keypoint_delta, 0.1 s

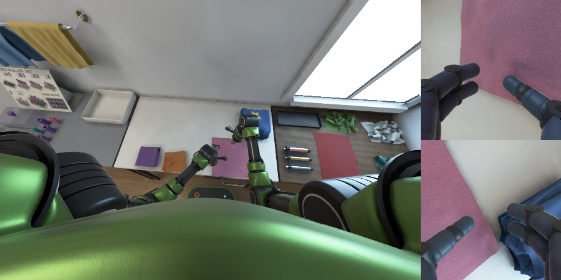R 162 810 398, 2 89 46, 39 -43 81, 37, tips 0 -28 145, 12 26 146, -12 26 147. L 40 876 311, 25 73 64, -4 67 -74, 26, tips 0 22 145, 12 -21 147, -12 -21 147. Base. Head 3 66. Camera 1700, 0 91 41, 100 0 0

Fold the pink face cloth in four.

R500500500498502496501498504t500500500i500500500m500500500 L501513500501496503500502496t500501500i500500500m500500500 B500500500
